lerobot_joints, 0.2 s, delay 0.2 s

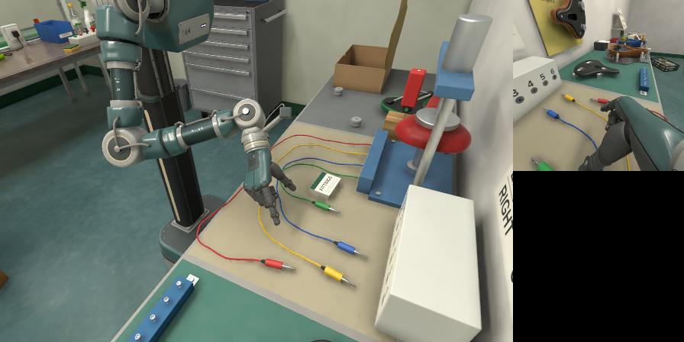R joints 7 27 -26 112 -20 -91 121, 523 -235 62, 58 8 -81, 13 -99 -1, 72, tips 15 -12 123, 16 105 124, 6 44 74, -10 40 66, -21 39 60. Torso joints 728. Base. Camera 734 -684 554, -42 66 -62, 86 51 -4
{"j1.pos": 7.2, "j2.pos": 26.8, "j3.pos": -25.9, "j4.pos": 112.5, "j5.pos": -20.0, "j6.pos": -91.2, "j7.pos": 121.3, "grip.pos": 75, "thumb_x.pos": 15.1, "thumb_y.pos": -12.3, "thumb_z.pos": 123.0, "index_x.pos": 15.6, "index_y.pos": 105.5, "index_z.pos": 123.8, "middle_x.pos": 6.0, "middle_y.pos": 43.9, "middle_z.pos": 74.1, "ring_x.pos": -10.1, "ring_y.pos": 40.1, "ring_z.pos": 66.2, "little_x.pos": -21.2, "little_y.pos": 38.8, "little_z.pos": 59.9, "t1.pos": 728.3, "forward.pos": 0.0, "left.pos": 0.0, "turn_left.pos": 0.0}

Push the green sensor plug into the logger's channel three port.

{"j1.pos": 10.3, "j2.pos": 14.7, "j3.pos": -31.0, "j4.pos": 107.2, "j5.pos": -33.1, "j6.pos": -97.1, "j7.pos": 126.7, "grip.pos": 75, "thumb_x.pos": 14.9, "thumb_y.pos": -12.0, "thumb_z.pos": 123.1, "index_x.pos": 15.5, "index_y.pos": 105.6, "index_z.pos": 124.0, "middle_x.pos": 6.2, "middle_y.pos": 43.9, "middle_z.pos": 74.9, "ring_x.pos": -10.2, "ring_y.pos": 39.9, "ring_z.pos": 67.0, "little_x.pos": -20.9, "little_y.pos": 38.7, "little_z.pos": 59.6, "t1.pos": 728.5, "forward.pos": -0.1, "left.pos": -0.1, "turn_left.pos": 0.0}
